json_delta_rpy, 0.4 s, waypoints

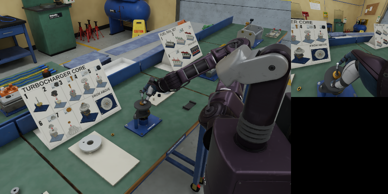R 322 -498 164, 59 9 -81, 20 -98 3, 35, tips 8 5 105, 13 68 106, 6 37 62, -9 34 56, -18 33 50. Base. Camera 252 360 716, 6 -84 -54, -100 -5 -3

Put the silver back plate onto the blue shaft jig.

{"arm": {"position": {"x": -19.2, "y": 19.1, "z": 58.0}, "rotation": {"roll": -0.1, "pitch": -0.1, "yaw": 0.1}, "grip": 0.36, "thumb": {"thumb_x": 4.4, "thumb_y": 6.1, "thumb_z": 0.0}, "index": {"index_x": 0.0, "index_y": -0.2, "index_z": 0.0}, "middle": {"middle_x": 0.0, "middle_y": 0.0, "middle_z": -0.2}, "ring": {"ring_x": 0.0, "ring_y": 0.0, "ring_z": 0.1}, "little": {"little_x": 0.3, "little_y": 0.0, "little_z": 0.1}}, "base": {"forward": 0.1, "left": 0.1, "turn_left": 0.0}}
